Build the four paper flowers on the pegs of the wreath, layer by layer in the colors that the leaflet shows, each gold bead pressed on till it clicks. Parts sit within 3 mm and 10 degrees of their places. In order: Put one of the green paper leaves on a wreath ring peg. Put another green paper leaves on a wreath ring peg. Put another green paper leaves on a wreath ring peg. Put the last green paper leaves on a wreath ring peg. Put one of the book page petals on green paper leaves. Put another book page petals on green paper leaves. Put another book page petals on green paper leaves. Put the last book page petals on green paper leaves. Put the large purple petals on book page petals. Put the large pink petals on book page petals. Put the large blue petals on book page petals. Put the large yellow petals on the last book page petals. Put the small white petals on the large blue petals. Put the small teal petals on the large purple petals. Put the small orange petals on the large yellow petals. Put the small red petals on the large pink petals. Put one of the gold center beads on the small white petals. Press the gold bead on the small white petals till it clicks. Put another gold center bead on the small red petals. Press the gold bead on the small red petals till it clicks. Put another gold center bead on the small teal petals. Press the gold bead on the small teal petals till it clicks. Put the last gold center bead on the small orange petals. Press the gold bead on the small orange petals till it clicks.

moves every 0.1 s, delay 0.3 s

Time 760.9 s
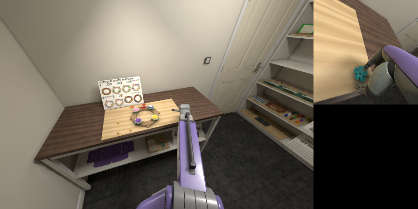C539 R555679422500600500536500593020t515520622i515575623m506536587r491531578l481532570e545628370

Rt500505500i500492500
Ri500492499
Rt500504500i500493499
Rt501500500i500499500
Rt500501500i500499500m500500499r500500499l501500500
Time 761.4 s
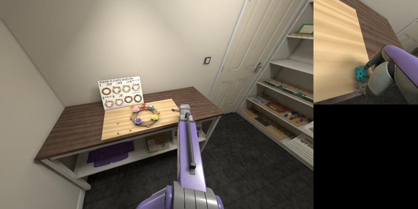C539 R559675424500600500536500593014t515523622i515569623m506536587r491531578l481532570e548625372

Rm500500498r500500498l501500499
Ri500498500m500499498
Rm500499498r500499498l501500499
Rr500499498
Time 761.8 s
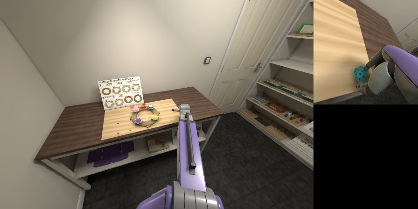C539 R559675424500600500536500593013t515524622i515567623m506536586r491531578l482532570e548625372

Rl501500499
R500499499
R500494499
R498488499
R491480499499497500500t500502499
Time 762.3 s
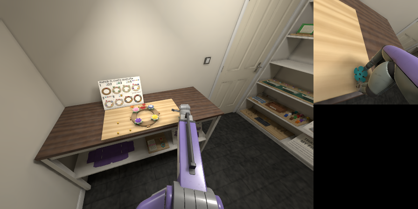C539 R559675424500600500536500593012t515524622i515567623m507535584r491530576l482532568e548625372

R482477497499493500500
R469480495500488500500
R457487493500484500500
R451490493500482500500
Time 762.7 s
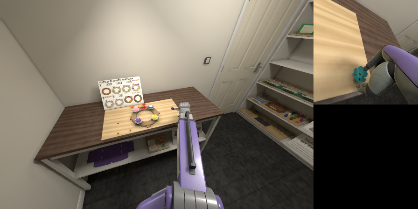C539 R555668423500600500532500595012t515524622i515567623m507535584r491530576l482532568e546619371

R449492493500482501500
R449492492500482501500
R450492492500481501500
R449492492500481501500
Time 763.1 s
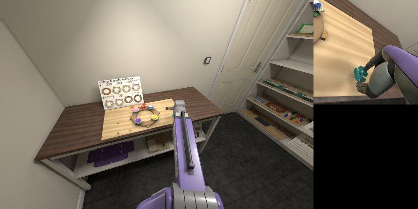C539 R536664421501600500509500600012t515524622i515567623m507535584r491530576l482532568e536615368

R450492493500481501500
R450492493500481501500
R450492493500481501500
R449492492500481501500
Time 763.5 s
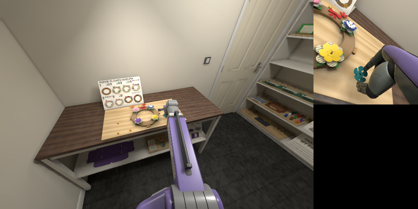C539 R516660418501600500483500598012t515524622i515567623m507535584r491530576l482532568e525613366

R449493492499481501500
R448494492499481501500
R450494493500481501500
R450493493500481501500
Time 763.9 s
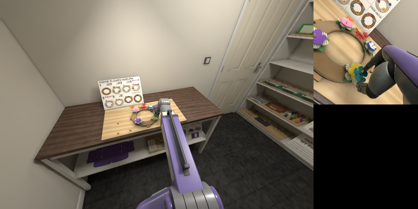C539 R492661413501600500458500591012t515524622i515567623m507535584r491530576l482532568e511613365

R451493493500482501500
R455494494500484501500
R462495494500486501500
R473496496499489501500
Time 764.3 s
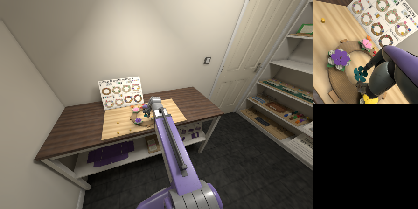C539 R471658410501600500436500577012t515524622i515567623m507535584r491530576l482532568e499611367

R483497497499493501500
R492498498
hold
hold
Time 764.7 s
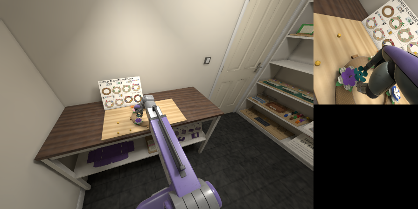C539 R459657409501600500425501566012t515524622i515567623m507535584r491530576l482532568e491610370

hold
hold
R501499500
R502499500
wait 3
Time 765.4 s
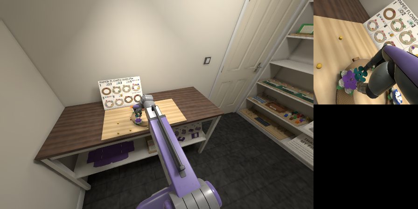C539 R458657408500600500424500565012t515524622i515567623m507535584r491530576l482532568e490610370

R501504500
R501510501499500501500
R501516501
R501519500499500501500
R501515500
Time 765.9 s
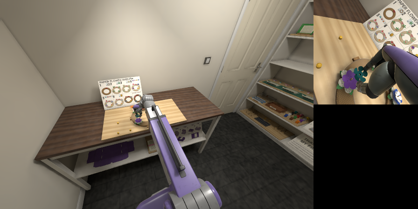C539 R458658409500600500424500565012t515524622i515567623m507535584r491530576l482532568e491612370

R502509500
R501505500
R501504499
R501504499
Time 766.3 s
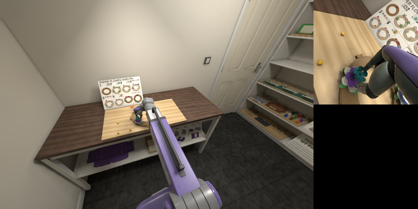C539 R458665409499600498424500565012t515524622i515567623m507535584r491530576l482532568e491617371

R501503500
hold
hold
R501500499
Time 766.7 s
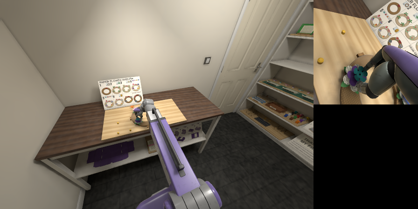C539 R459667409499600498424500565012t515524622i515567623m507535584r491530576l482532568e491618371

hold
hold
Rt500501500i500499500
R501501500t500499500i500499500r500500499l499500500
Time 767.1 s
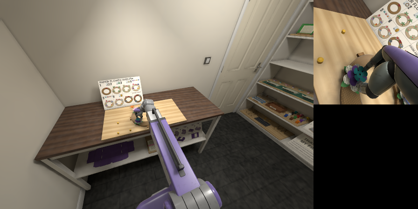C539 R459667409499600498424500565012t515524622i515567623m507535584r491530576l482532568e491619371

Ri500501500r500500499l499500500
Rt500499500r500500501l501500500
R501500499t500499500i500502500r500500501l501500500
Rt500498500i500502500
Rt500496500i500507500m500500501l500500501
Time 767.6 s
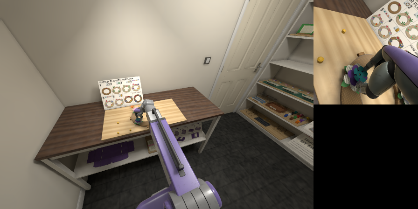C539 R459668409499600498424500565013t515523622i515567623m507535584r491531575l481532568e491619371

Rm500501502r500501501l500500502
Rt501499500l500501502
Rt501501500
R500494500m500500501l501501502
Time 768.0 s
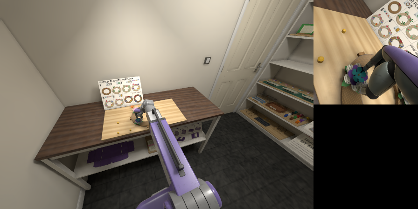C539 R459668409499600498424500565018t514520622i515572623m507535585r491531577l482532568e491619371

R500488501500501500500t500501500
R497483509500503500500m500500501
R492481520500506500500
R485487533500510500500
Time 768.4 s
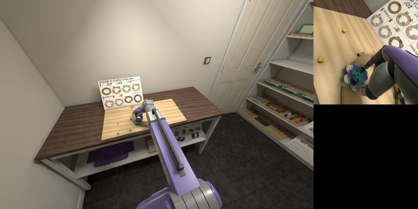C539 R458667409499600498424500565020t515520622i515575623m507536586r491532578l482533570e491617371

R481495543501514500500
R479500549501516500500
R479501550501516500500
R478501550501515499500
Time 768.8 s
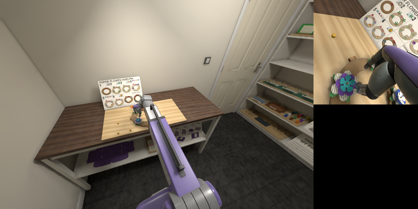C539 R454661419499600498432501573020t515520622i515575623m507536587r491532578l482533570e484613381

R477502550501516499500
R478504549502516500500
R479506549502516500500
R482512542502513500500
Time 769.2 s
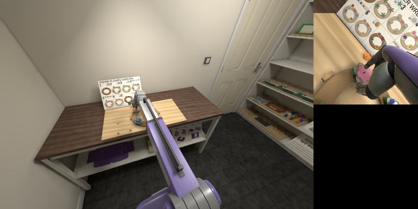C539 R445662440500600498449502586020t515520622i515575623m507536587r491532578l482533570e471613397

R485519534502511500500
R491520522501507500500
R495515513501504500500
R498508505501502500500
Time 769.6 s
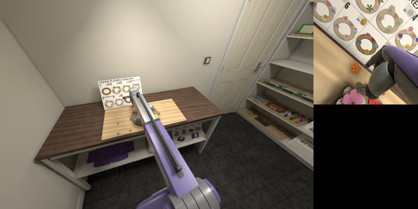C539 R437666458500600499468501595020t515520622i515575623m507536587r491532578l482533570e459618412

hold
hold
hold
hold
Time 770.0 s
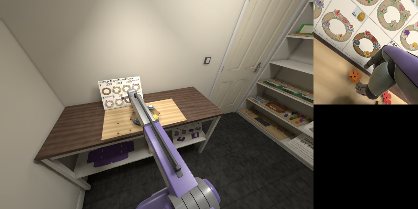C539 R435671463500600500473500596020t515520622i515575623m507536587r491532578l482533570e457622415

R501505500
R502511500
R502514500
R501512499
